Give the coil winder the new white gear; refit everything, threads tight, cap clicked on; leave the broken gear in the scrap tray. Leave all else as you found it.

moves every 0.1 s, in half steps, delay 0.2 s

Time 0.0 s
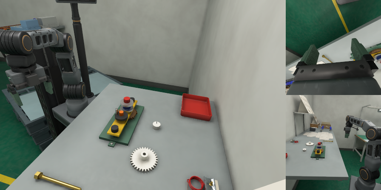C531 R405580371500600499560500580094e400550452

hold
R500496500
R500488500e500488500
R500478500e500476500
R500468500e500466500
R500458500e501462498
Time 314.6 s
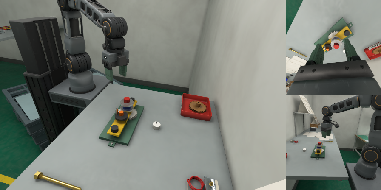C531 R476570402500600500572500569060e417502459

hold
hold
hold
hold
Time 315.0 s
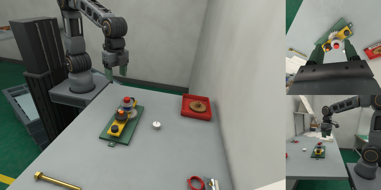C531 R476570402500600500572500569060e417502459

done
